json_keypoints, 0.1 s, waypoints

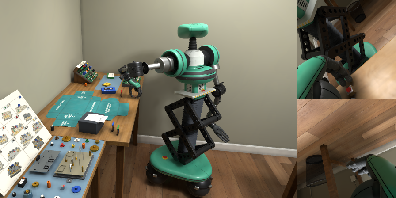R -200 -287 452, -95 32 -1, -20 -63 -75, 96, tips 15 -12 123, 21 106 124, 4 106 125, -13 107 122, -28 104 102. L 289 344 817, 0 1 -100, 79 61 0, 30, tips 15 -24 124, 24 -69 125, 6 -69 125, -10 -40 66, -21 -39 60. Base. Camera -1007 1406 1546, 67 -62 -41, -66 -75 7
{"right": {"points": [-86.1, -325.0, 452.8, -188.1, -250.6, 495.3, -211.6, -323.5, 408.1], "thumb": [15.0, -12.1, 123.0], "index": [21.1, 105.7, 124.2], "middle": [4.0, 106.4, 125.3], "ring": [-12.5, 106.8, 121.6], "little": [-28.1, 104.4, 102.2]}, "left": {"points": [289.2, 343.1, 936.7, 308.6, 359.2, 816.8, 269.1, 328.7, 816.7], "thumb": [15.1, -24.1, 124.0], "index": [23.7, -69.0, 125.0], "middle": [6.3, -69.2, 125.1], "ring": [-10.1, -40.2, 65.8], "little": [-21.2, -39.2, 59.6]}, "base": [0.0, 0.0, 0.000]}

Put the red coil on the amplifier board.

{"right": {"points": [-86.0, -325.1, 452.7, -188.1, -250.7, 495.2, -211.6, -323.5, 408.0], "thumb": [14.9, -12.0, 123.1], "index": [21.1, 105.6, 124.2], "middle": [3.9, 106.3, 125.3], "ring": [-12.6, 106.7, 121.6]}, "left": {"points": [288.8, 344.2, 937.2, 306.2, 357.5, 817.1, 271.3, 330.5, 817.2], "thumb": [15.1, -28.1, 124.0], "index": [23.7, -65.0, 125.0], "middle": [6.3, -64.2, 125.1], "ring": [-10.1, -40.4, 65.8], "little": [-20.6, -39.2, 58.8]}, "base": [-0.1, 0.1, 0.000]}
